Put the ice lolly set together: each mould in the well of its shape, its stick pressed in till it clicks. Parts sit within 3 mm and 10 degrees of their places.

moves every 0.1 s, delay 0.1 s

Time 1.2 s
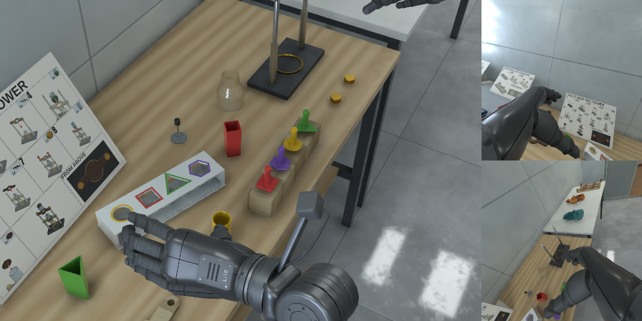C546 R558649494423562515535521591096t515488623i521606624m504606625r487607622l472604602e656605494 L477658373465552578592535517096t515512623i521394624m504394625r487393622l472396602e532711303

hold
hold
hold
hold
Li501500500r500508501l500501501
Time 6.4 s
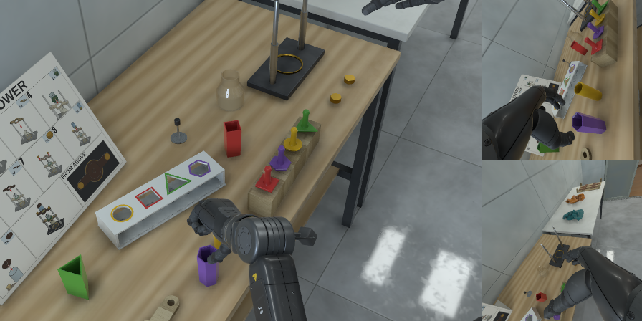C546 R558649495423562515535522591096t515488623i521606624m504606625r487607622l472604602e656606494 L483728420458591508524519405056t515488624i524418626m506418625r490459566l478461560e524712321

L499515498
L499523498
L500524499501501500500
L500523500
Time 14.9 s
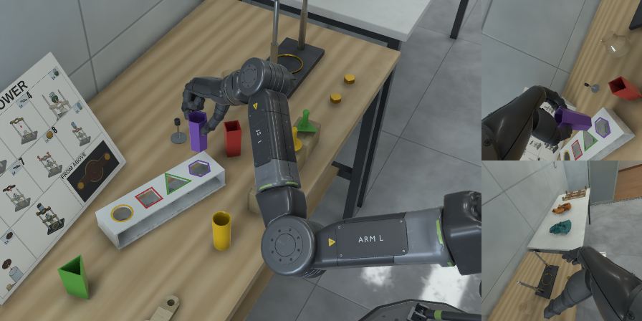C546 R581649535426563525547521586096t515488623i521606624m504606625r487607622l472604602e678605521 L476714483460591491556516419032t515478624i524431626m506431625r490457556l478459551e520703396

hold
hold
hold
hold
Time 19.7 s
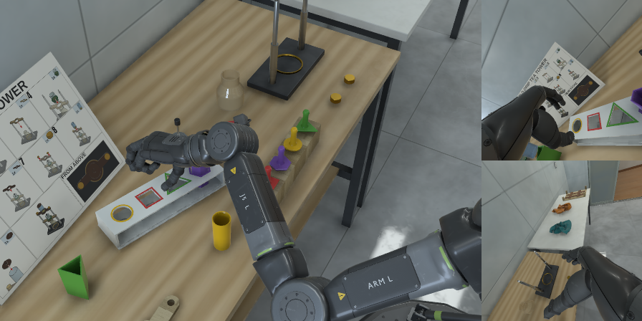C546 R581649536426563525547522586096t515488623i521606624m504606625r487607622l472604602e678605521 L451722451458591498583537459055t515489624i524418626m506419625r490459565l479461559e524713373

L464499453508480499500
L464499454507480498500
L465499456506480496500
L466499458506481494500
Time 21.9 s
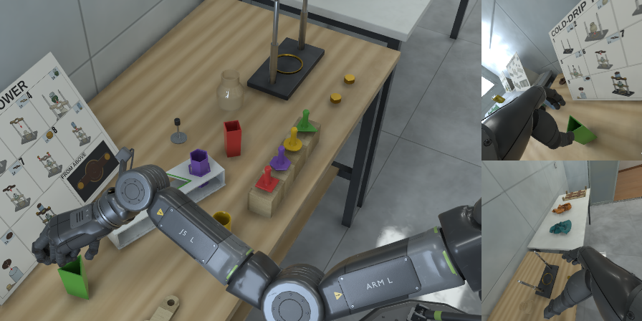C546 R581649536426563525547521585096t515488623i521606624m504606625r487607622l472604602e678605521 L421729413476597495595524520055t515489624i524418626m506418625r490460566l479461559e519705375

L500506500e500500498
L500514501
L500522500499500500500
L501523500
L501521500
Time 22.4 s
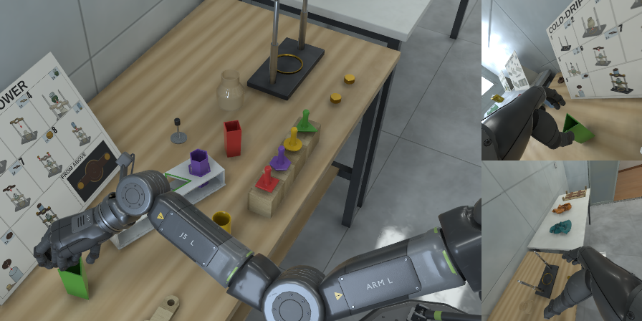C546 R581649536426563525547521586096t515488623i521606624m504606625r487607622l472604602e678606521 L421734413476597495595524520055t515489624i524418626m506418625r490460566l479461559e520707375

L501517500
L501510500
L500503500
hold
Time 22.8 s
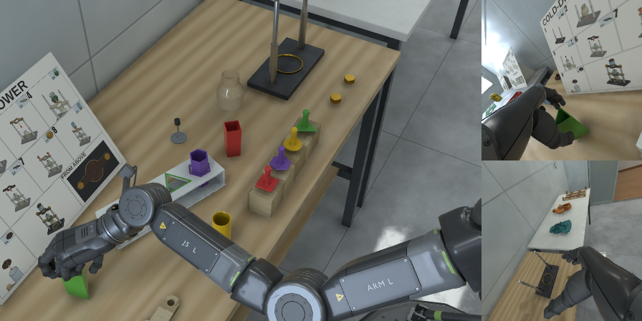C546 R581649536426563525547521585096t515488623i521606624m504606625r487607622l472604602e678606521 L421740413476597495595524519055t515489624i524418626m506418625r490460566l479461559e521709375

hold
hold
L501500500t500494500i500506500m500506500
Lt500489500i500511500m500511500
L501501500t500488500i500512500m500512500
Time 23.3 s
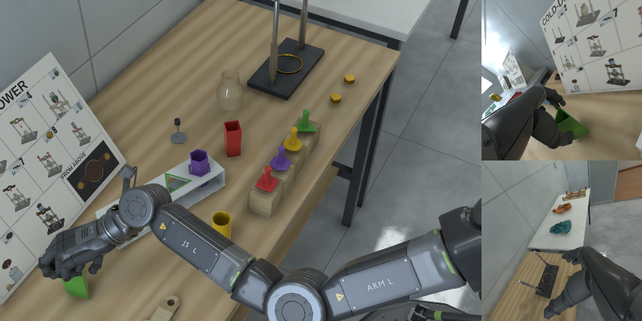C546 R581649536426563525547521585096t515488623i521606624m504606625r487607622l472604602e678606521 L421741413476597495595524519045t515484624i524423626m506424626r490460566l479461559e521709375

Lt500489500i500513500m500512500
Lt500490500i500506500m500506500
Lt500502500i500507500m500500499
Lt501495498i499504498m500503498r500500499
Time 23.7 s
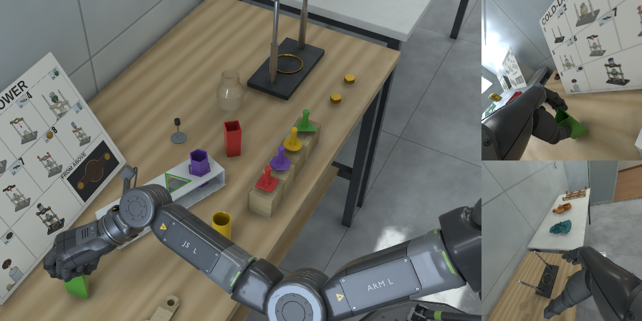C546 R581649536426563525547521585096t515488623i521606624m504606625r487607622l472604602e678606521 L421741413476597495595524519030t515477625i525432626m506431626r490460566l479461559e521709376

Lt501489497i498507498m500507497r500500497l500500498
Lt502481495i498507497m500509497
L500498499t501485496i499506498m500506498r500500497l501500497
L500494500t501485497i499508498m500507498r500500497
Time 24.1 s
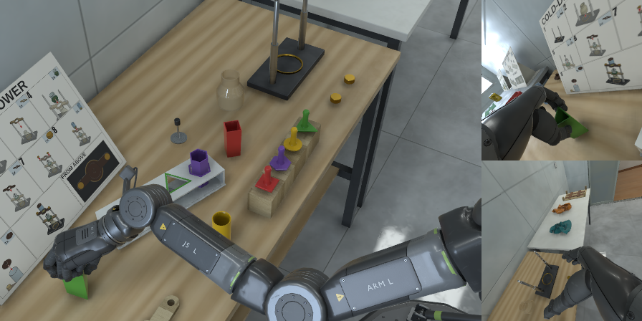C546 R581649536426563525547521585096t515488623i521606624m504606625r487607622l472604602e678606521 L421741413476597495595524519028t515476624i524434625m506433625r490460563l479461557e521709376

L500488500l501499498
L500481500t501485497m500508498r500500497l500500498
L501477499
L501475500t501484496r500499497l500500498
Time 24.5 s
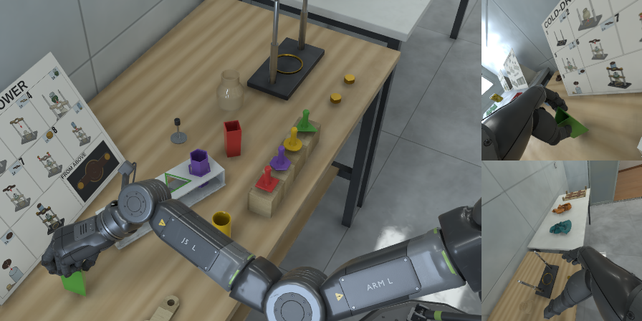C546 R581649536426563525547521585096t515488623i521606624m504606625r487607622l472604602e678606521 L421735413476597495595524520027t515476624i524434625m506433625r490460560l479460555e520707375

L501478500r500499497l500499498
L500485500t501483496i498508498l500499498
Lr500499498l500499498
hold
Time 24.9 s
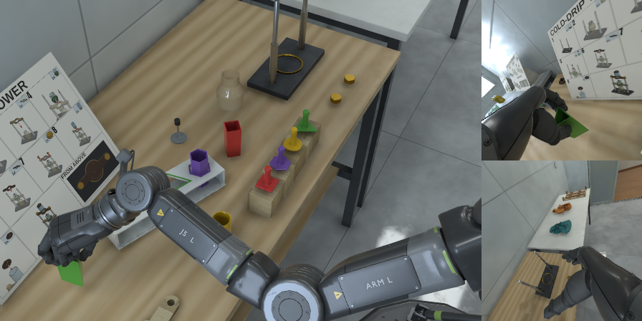C546 R581649536426563525547521585096t515488623i521606624m504606625r487607622l472604602e678606521 L421730413476597495595524519027t515476624i524434625m506433625r490459558l478459552e519705375

L501499500
Lm500508497r500499499l500499499
L504496504500502501500
L508492510500506503500
L514486517501510506500
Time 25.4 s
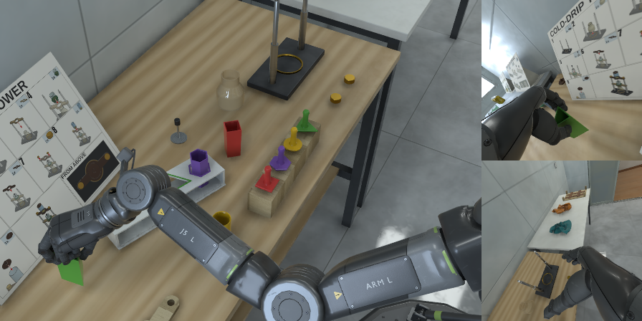C546 R581649536426563525547521585096t515488623i521606624m504606625r487607622l472604602e678606521 L422729414475597495595526517027t515476624i524434625m505433625r490458556l478458551e520706374

L519480523501514508500e506508483
L523478528501517508500
L525479532501519508500
L526482534501519507500
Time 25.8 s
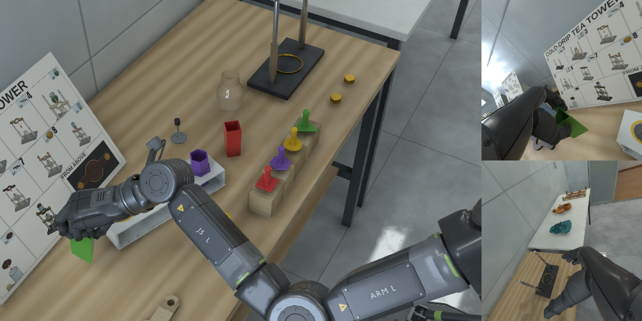C546 R581649536426563525547521586096t515488623i521606624m504606625r487607622l472604602e678606521 L429721425465594503594535498027t515476624i524434625m505433625r490458556l478458551e522709369

L527485536500520507500
L528488538500521505500
L529493540499521503500
L530495541499520501500
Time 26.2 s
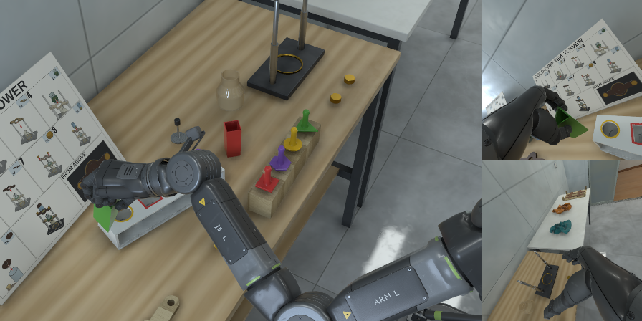C546 R581649536426563525547521585096t515488623i521606624m504606625r487607622l472604602e678606521 L440717439460591512587542474027t515476624i524434625m505433625r490458556l478458551e524711367

L530497542498521500500e498497504
L529498542497521498500e495494507
L528498540496520496500e493491512
L526499539495519493500e491490518
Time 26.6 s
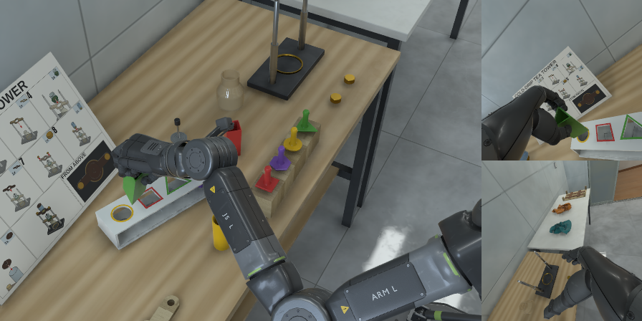C546 R581649536426563525547521585096t515488623i521606624m504606625r487607622l472604602e678605521 L451716455466592518578539450027t515476624i524434625m505433625r490458556l478458551e522710370

L524498537494518491500
L522502535493517490500
L521508532493516491500
L517517525495512492500
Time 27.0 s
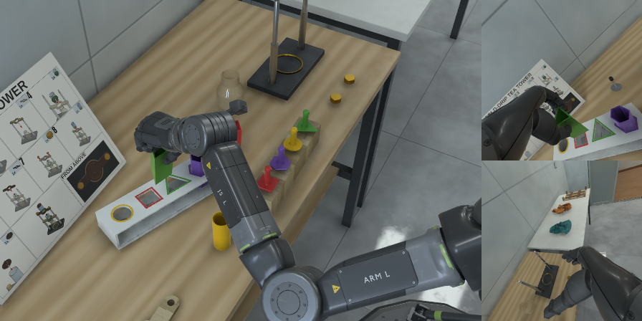C546 R581649536426563525547521585096t515488623i521606624m504606625r487607622l472604602e678606521 L460718468481597516568525431027t515476624i524434625m505433625r490458556l478458551e519705379

L510525515497507495500
L505523505499503498500
L501513500
hold
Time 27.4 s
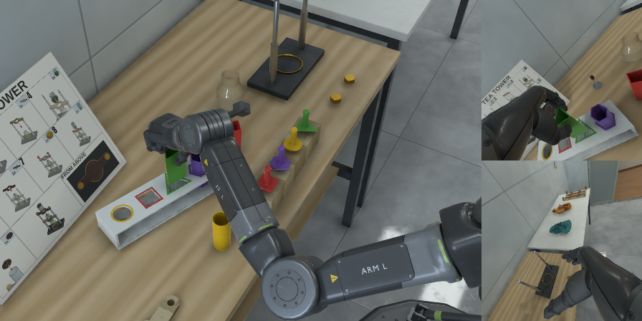C546 R581649536426563525547521585096t515488623i521606624m504606625r487607622l472604602e678606521 L463726472486598514564520426027t515476624i524434625m505433625r490458556l478458551e520707381

L500499499
hold
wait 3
L500502500500501499500
L500505500500501498500
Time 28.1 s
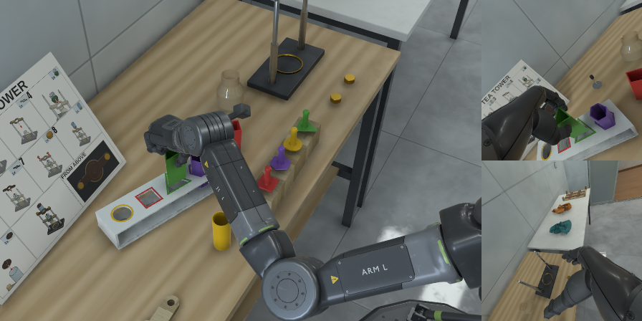C546 R581649536426563525547522585096t515488623i521606624m504606625r487607622l472604602e678606521 L463726472486598514564520426027t515476624i524434625m505433625r490458556l478458551e520707381

L500509500
L501511500
L501516499
L501520499
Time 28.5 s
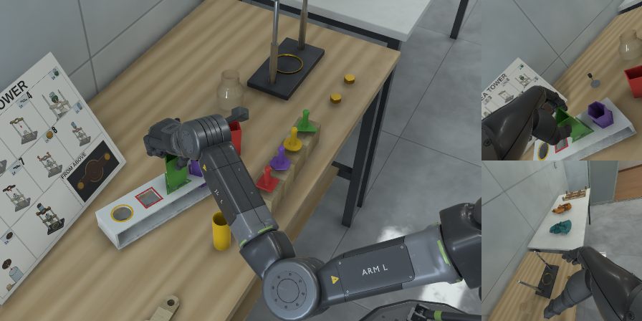C546 R581649536426563525547522585096t515488623i521606624m504606625r487607622l472604602e678606521 L463730473488598515564519425027t515476624i524434625m505433625r490458556l478458551e521709381

L500522499
L500521500
L500516499
L500510499
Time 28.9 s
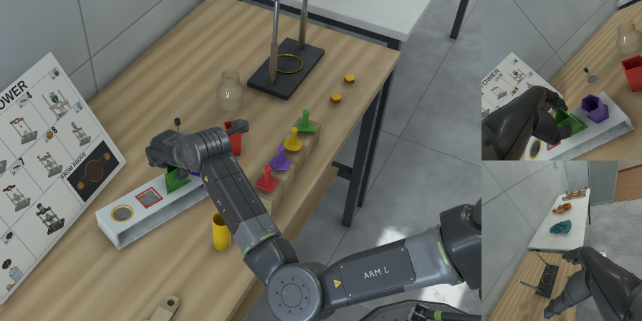C546 R581649536426563525547522585096t515488623i521606624m504606625r487607622l472604602e678606521 L463738473488598515564519425027t515476624i524434625m505433625r490458556l478458551e523712381

L500504499
hold
hold
Lt501486497i499507498m500506498l500500501
